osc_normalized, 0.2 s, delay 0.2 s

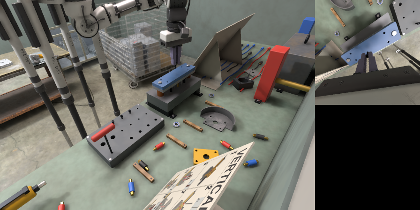R 692 18 1035, 0 0 -100, -55 -83 0, 8. Base. Camera 966 -596 1343, -41 67 -62, 87 48 -5

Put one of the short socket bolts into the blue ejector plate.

[0.054, 0.100, -0.041, 0.006, -0.014, 0.056, 1.00, 0.000, 0.000, 0.000]
